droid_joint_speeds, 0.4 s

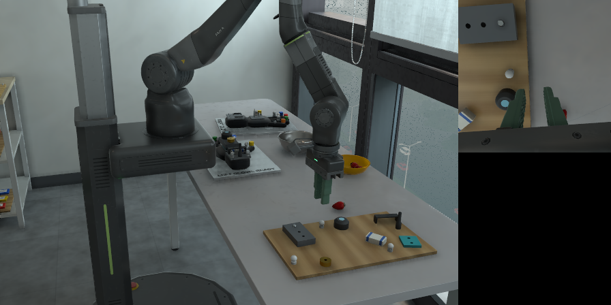R joints 41 57 90 1 33 -45, 388 -368 76, 0 1 -100, -7 100 1, 24. Torso joints 525. Base. Camera -165 -1411 637, 26 90 -35, 96 -28 0

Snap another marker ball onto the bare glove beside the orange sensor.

[0.18, 0.13, -0.16, 0.01, 0.02, -0.14, 0.78, 0.000, 0.000, 0.000, 0.000]
